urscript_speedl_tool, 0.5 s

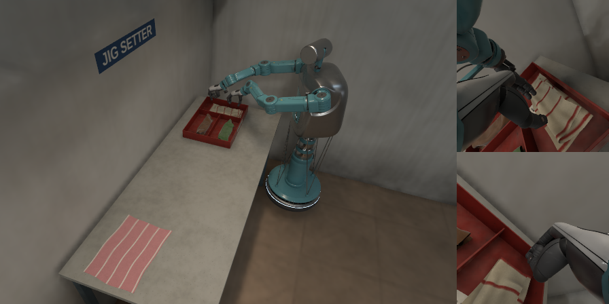R -48 1190 1954, -13 99 4, -94 -14 30, 0, tips 21 44 80, 17 48 124, 6 44 74. L 120 1190 1910, -8 100 3, 91 8 -41, 50, tips 15 -14 125, 21 -79 125, 4 -80 125. Base. Camera 1292, 4 66 75, 100 -6 0

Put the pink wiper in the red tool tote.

speedl(in_tool([0.000, 0.000, 0.000, 0.00, 0.00, 0.00]), a=5) # right
rq_move(19) # right
set_thumb([-0.013, -0.110, 0.085]) # right
set_index([0.007, 0.109, 0.001]) # right
set_middle([-0.005, 0.118, 0.103]) # right
speedl(in_tool([0.000, 0.000, 0.000, 0.00, 0.00, 0.00]), a=5) # left
rq_move(121) # left
set_thumb([0.000, 0.000, 0.000]) # left
set_index([0.000, 0.000, 0.000]) # left
set_middle([0.000, 0.000, 0.000]) # left
set_base([0.000, 0.000, 0.000])
